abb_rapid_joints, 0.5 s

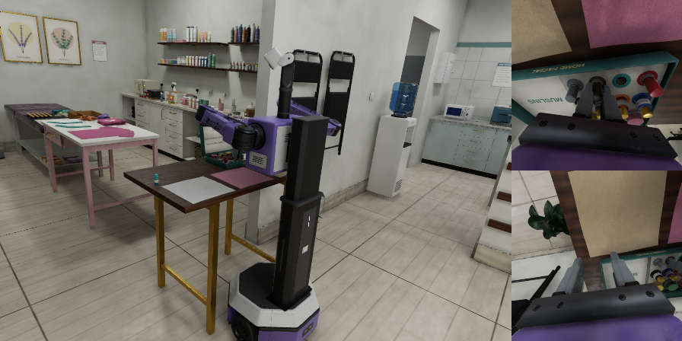R joints 138 98 64 134 -22 -142 96, 329 -359 182, 0 0 -100, 0 100 0, 50. L joints 103 3 72 93 -69 -80 94, 459 -103 54, 25 -9 -96, 34 94 0, 18. Torso joints 692. Base. Camera -880 1212 579, 63 -71 -31, -73 -68 7
T_ROB_R: MoveAbsJ [138.5,97.7,64.4,134.2,-22.4,-142.5,95.6], vmax, fine, tool0;
T_ROB_R: g_MoveTo 50.1;
T_ROB_L: MoveAbsJ [103.5,3.2,72.5,93.0,-69.3,-79.6,93.6], vmax, fine, tool0;
T_ROB_L: g_MoveTo 18.1;
Set_torso [692.1];
Set_base [0.0,0.0,0.0];

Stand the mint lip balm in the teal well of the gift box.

T_ROB_L: MoveAbsJ [103.5,3.1,72.4,93.0,-69.3,-79.6,93.6], vmax, fine, tool0;
T_ROB_L: g_MoveTo 33.1;
Set_base [0.1,0.0,0.0];
